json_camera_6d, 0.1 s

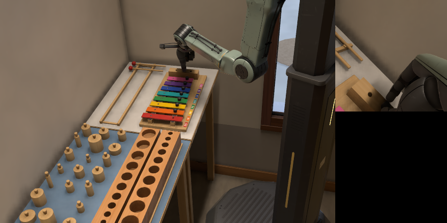R 78 -209 1947, 8 78 61, 8 -62 78, 3, tips 20 40 147, 21 72 149, 8 52 87, -13 48 78. Base. Camera 1814, -8 -80 -60
{"arm": {"position": [0.078, -0.209, 1.947], "rotation": [-0.993, 0.017, 0.113, 0.078, -0.620, 0.781], "gripper": 0.003, "thumb": [0.020, 0.040, 0.147], "index": [0.021, 0.072, 0.149], "middle": [0.008, 0.052, 0.087], "ring": [-0.013, 0.048, 0.078]}, "base": [0.000, 0.000, 0.000]}

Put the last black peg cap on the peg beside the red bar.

{"arm": {"position": [0.078, -0.209, 1.948], "rotation": [-0.993, 0.017, 0.113, 0.078, -0.620, 0.780], "gripper": 0.005, "thumb": [0.020, 0.038, 0.148], "index": [0.021, 0.074, 0.150], "middle": [0.008, 0.052, 0.089], "ring": [-0.013, 0.048, 0.080]}, "base": [0.000, 0.000, 0.000]}
